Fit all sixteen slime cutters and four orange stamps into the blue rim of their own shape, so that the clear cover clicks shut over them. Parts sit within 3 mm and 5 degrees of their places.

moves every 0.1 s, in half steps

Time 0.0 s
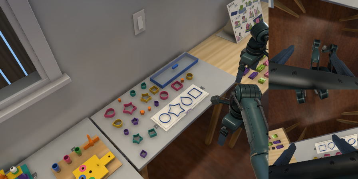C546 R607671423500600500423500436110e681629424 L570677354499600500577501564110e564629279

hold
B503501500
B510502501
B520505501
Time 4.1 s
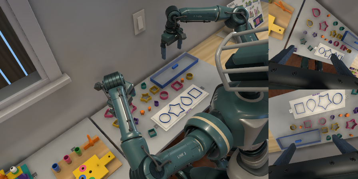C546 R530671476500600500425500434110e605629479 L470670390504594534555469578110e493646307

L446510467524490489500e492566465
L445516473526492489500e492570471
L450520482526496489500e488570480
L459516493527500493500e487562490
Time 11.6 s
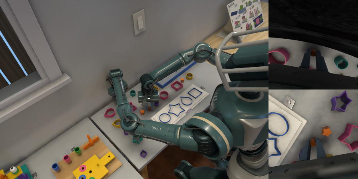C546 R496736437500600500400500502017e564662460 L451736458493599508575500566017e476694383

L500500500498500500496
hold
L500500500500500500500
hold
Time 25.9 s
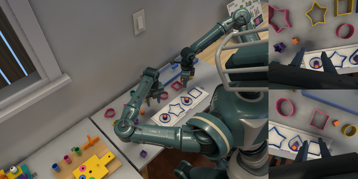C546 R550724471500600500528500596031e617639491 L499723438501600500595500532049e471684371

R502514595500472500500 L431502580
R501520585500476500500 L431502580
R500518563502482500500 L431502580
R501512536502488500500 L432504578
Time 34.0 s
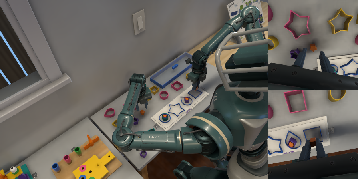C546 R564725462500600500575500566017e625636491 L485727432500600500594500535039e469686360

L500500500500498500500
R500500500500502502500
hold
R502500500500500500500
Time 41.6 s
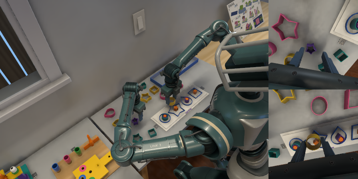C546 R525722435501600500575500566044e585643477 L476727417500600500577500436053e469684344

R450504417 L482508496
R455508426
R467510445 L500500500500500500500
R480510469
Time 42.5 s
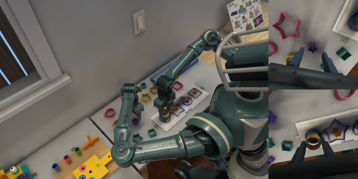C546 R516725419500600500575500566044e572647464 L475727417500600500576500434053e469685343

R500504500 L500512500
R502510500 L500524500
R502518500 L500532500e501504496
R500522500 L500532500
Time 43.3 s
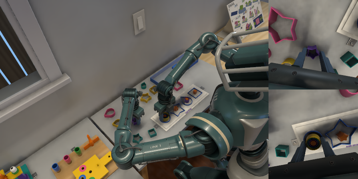C546 R516733419500600500575500566044e570650463 L475736417500600500576500435037e469687342

hold
R500502500
hold
L500500500500500500496
R500500500500500500510
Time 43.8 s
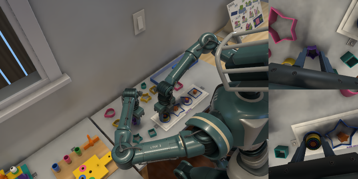C546 R516734419500600500575500566045e570651464 L475736417500600500576500435037e469687342

R500500500500500500509
hold
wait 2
R500496500
R500490500
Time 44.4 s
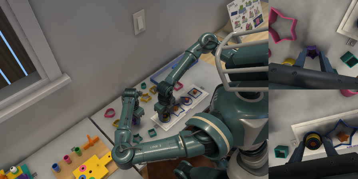C546 R516734419500600500575500566053e570651464 L475736417500600500576500435037e469687342

R500474500
R497460506502500500500 L500498500
R486456534504506502500 L500490500
R472462565507512505496 L500476500
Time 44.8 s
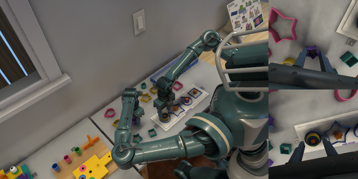C546 R515726422499600501576500564053e572647464 L475735417500600500576500435037e469687342

R463478586509514507500 L504456502500496500500
R460494596511516507500 L512440504500490500500
R459500600511516507500 L543448512498484500500
R457500601511516507500 L578466522498480500500
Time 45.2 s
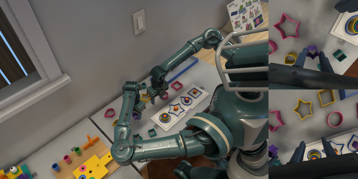C546 R506723442494599509584500555049e575648468 L479724418500600500580500440037e469683345

R457502601511516507500 L597484527500478500500e497488552
R459502602513516508500 L601496527500478498500
R459500600513516506500 L601500527500478498500
R459502598511516505500 L601500527500476498500
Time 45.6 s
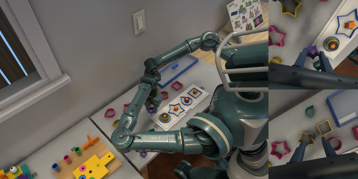C546 R496723465491598518590500544049e573653469 L501722424500600500589500454037e469682358

R462510592511514505500 L601500527500476500500
R465516582511512505500 L601502527500478500500
R474518559510510503500 L597506527500478498500
R485514536506506503500e488530498 L586508523500480498500
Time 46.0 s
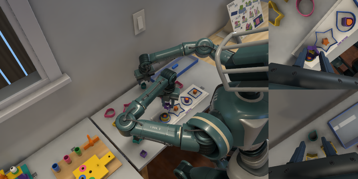C546 R489726481490596526593500536049e568661467 L520723430499600500595501468037e472682377

R492508515504502502500 L562510516500486500500
L537510511500490500500
L518508504
hold
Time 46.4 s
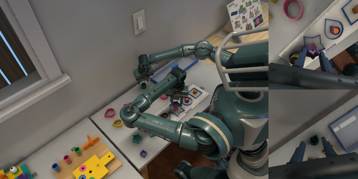C546 R488727484490596528594500534049e568663468 L532725433500600500598500478037e476682386

hold
hold
R500510500500498500500 L500504500
R500522500500496500500 L500508500500502500500
R502532500 L500514500
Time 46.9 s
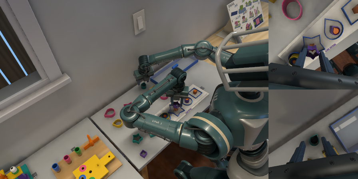C546 R488729484489595528594500535049e568664468 L533726433500600500597500477037e476683386

R502534500 L500520500
R500528500 L500528500
R500518500500500500483 L500530500
L500524500
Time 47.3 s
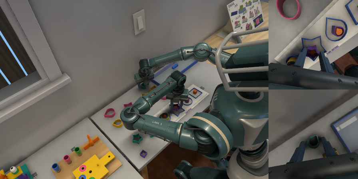C546 R488735484489595528593500536047e568667468 L532731433500600500597500477037e476686385

L500516500
L500508500
hold
L500500500
R498500500500500500496
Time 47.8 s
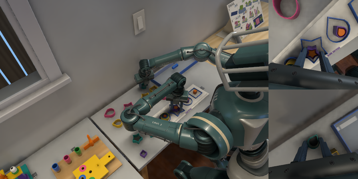C546 R488735484489596528593500536035e568667469 L533734433500600500597500477037e476687385

hold
hold
hold
R500490500 L500500500500500500510
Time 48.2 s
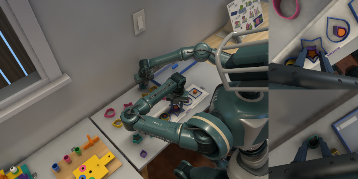C546 R488735484489596528593500536035e567668468 L533734433500600500597500477037e476687385

R502476500
R504452499500494500500 L500496500
R509438495500486500500 L500490500
R531450480500478500500 L500478500
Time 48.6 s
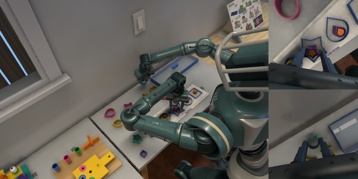C546 R490725483487595527591500542035e570662470 L532732433500600500597500477047e476687385

R557470465498472500500 L498466500
R576484455498468500500 L482460486500498500500
R585494448498466500500 L454462464500494500518e477476445
R588500443500464498500 L432474447500492500500e467482411
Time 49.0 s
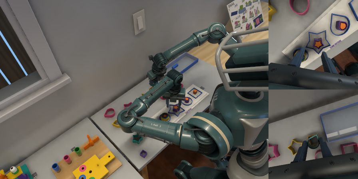C546 R507722473480595523577501564035e585649480 L526724428500600500598500480055e473682379

R590500443500462498500 L421490440500490500500
R592502443498462498500 L417498437500490500500
R592502443498464498500 L418500435498490500500
R592500443498464500500e562476518 L416502435498490500500
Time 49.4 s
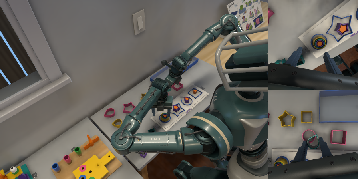C546 R527722461475595517556500583035e599642486 L508723413500600500599500487065e468682354

R592500443498462500500 L416502435500492500500
R588504445498464498500 L418500435500492502500
R581510448498466498500 L417500437500490502500
R566512460500472500500 L419508439500490500500
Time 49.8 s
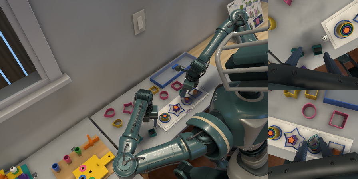C546 R545723450472595510532500595035e611639489 L490724399500600501600500494065e472682330

R544512471500482500500 L425518442498490500500
R522510485500492498500e504494499 L439520456
L461516471500496502500
L480510485
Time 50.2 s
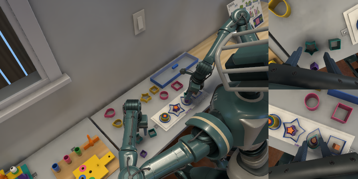C546 R550724447472596508527500596035e613638490 L479727391500600500600500498065e477682316

R500500500
hold
hold
hold
R500500500500498500500 L500502500
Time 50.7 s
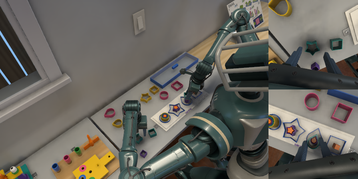C546 R550724447472596508527500596035e613638490 L478728390500600500600500498065e477682316

R500504500 L500512498
R500510500500498500500 L500522498
R500516500 L500530500
R500520500 L500534500
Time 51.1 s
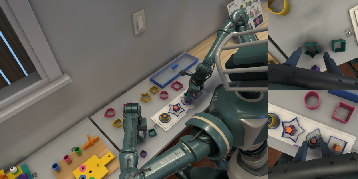C546 R550727447472596508526499597035e612639490 L478733390500600500600500499065e478683315

R500526500 L500526500
R500530500 L500516498500500500481
R500526500 L500508500
R500518500
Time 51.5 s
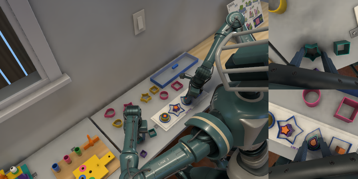C546 R550733447472596508526500597035e609642491 L478736390500600500600500499049e478683315

hold
hold
hold
R500500500500500500510 L500490500
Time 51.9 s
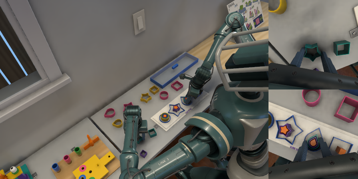C546 R550733447472596508526500597036e609643491 L478736390500600500600500499049e478683315

R500500500500500500509 L500476500
R500496500 L502454502500502500500
R500490500 L507440507
R498472502 L533448526500506500500e481490536
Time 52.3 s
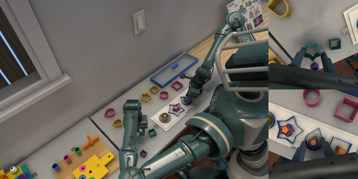C546 R550732447472596508526500597044e609642491 L479726391500600500600500497049e477682316

R492456503498498500500 L560466548498508500500
R459458509497492496500 L577484560498508500500
R426470513497484490533 L583496563500508498500
R405484516498480486500 L583502563502508498500e477498598
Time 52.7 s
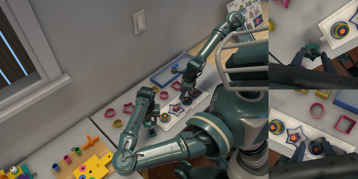C546 R538723449476597504518500598053e608641490 L496722404500600500600500491049e471682333

R399496519498480486500 L583500563502508498500
R395502521498480486500 L583500563500508500500
R393502521500480486500 L581500563500508500500
R393502521502478486500 L581500563500508498500
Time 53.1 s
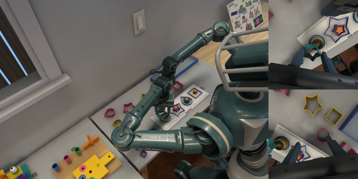C546 R515723453488599500503500600077e591650485 L514722418499600500599500484049e469682358

R396502521502478486500 L581500563500508498500
R405510520502482488500 L573504558500508500500
R415518519501484490500 L564508551502506500500e526496582
R436518514503486492500 L548512536502504498500
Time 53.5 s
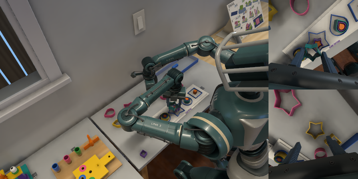C546 R495726457498600498489501599077e572661473 L529724431499600500598500480049e474681380

R456516511503490494500 L533512524
R475510507 L518508514500502500500
R490504503502498500500 L505502505500502500500
R498500502
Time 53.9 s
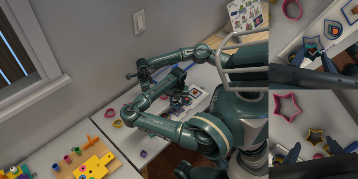C546 R491728457500600499485501599077e566667465 L533725433500600500598500478049e476682386

hold
hold
R500508502 L500504500
R500520500 L500508498
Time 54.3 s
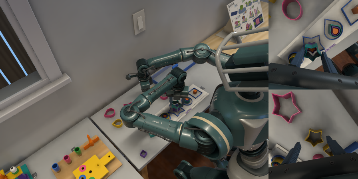C546 R491729458500600500485500599077e566667465 L533726433500600500598500478049e476682386

R500530500 L500512498
R500534500 L500518498
R500528500 L500524500
R500520500500502500481 L500530500
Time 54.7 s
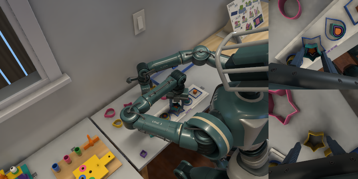C546 R491735458500600500485500599077e565670466 L533730433500600500598500478049e476684385

R500510500 L500526500
R500504500 L500518500
L500512500
hold
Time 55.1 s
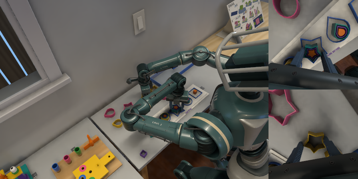C546 R491736458500600500486500599061e565671465 L533734433500600500598500478049e476687385

hold
L500500500500500500510
hold
hold
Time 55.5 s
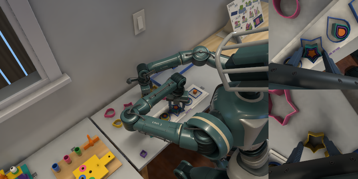C546 R491736458500600500486500599061e565671465 L533734433500600500598500478059e476687385

L500498500
hold
L500498500
L500494500
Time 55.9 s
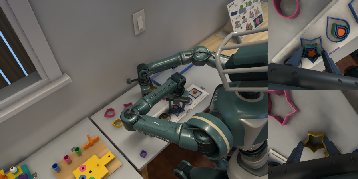C546 R491736458500600500486500599061e565671466 L533733433500600500598500478059e476687385

R500492500 L500480500
R500482500 L498462498
R502460498 L484456480500504500500
R504440497 L464460453500510500481
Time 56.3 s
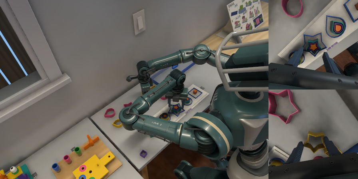C546 R491730458500600500486500599061e566669466 L530725430500600500597500476058e475683383

R527442481 L448476433500514500500
R559462461500502500500e541440540 L443490424500514500500
R579480450500504500500e549440543 L441498422500514500500
R588492445 L438500417500514500500
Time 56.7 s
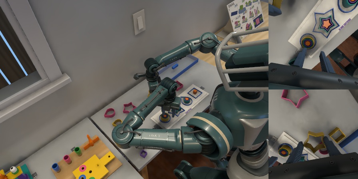C546 R504722449499600501488499599061e574657473 L518723413500600501594500465040e469683361

R590500443498502498500 L436502415498514500500
R592502441498504498500 L436502417498516500500
R588504443 L436500417500516500500
R582506446 L436500417500514502500
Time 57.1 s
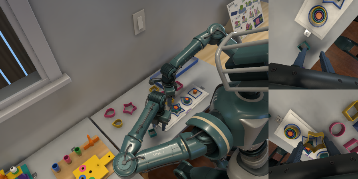C546 R524723437499600500489500599061e583649478 L504723394501600501589500455040e471683331

R566510456498502498500 L436500417500514502500
R544512471 L438502417500516500500
R522510487500502500500 L440508420498516500500
R507504495 L443516426498514502500
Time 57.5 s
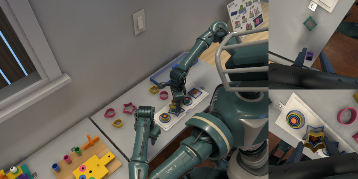C546 R532725432500600500491500600061e586646479 L491725376501600500584500445040e485680304

L455518442500510502500
L469516462500508500500
L484510480e516502482
L495504493
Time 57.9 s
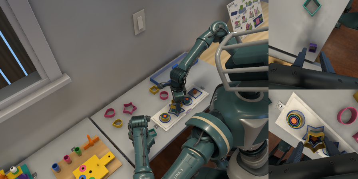C546 R532725432500600500491500600061e586646479 L485728368501600500581499441040e494678294

L498500500500500502500
hold
hold
R500504500 L500506500
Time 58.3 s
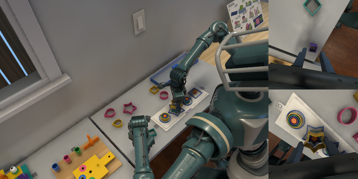C546 R532725432500600500491500600061e586646479 L485728369500600500581500441040e494678294

R500508500 L498518498
R500512498500498500500 L496528498
R500518498 L498534500
R500524500 L500530500
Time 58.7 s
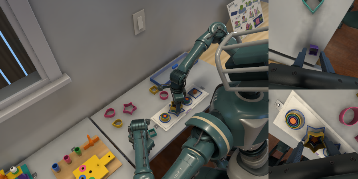C546 R532728431500600500490500599061e585648479 L484734368500600500581500441040e494678294

R500530500 L500520500500500500482
R502528500 L500510500
R502520500e494504497
R500512500e497498496
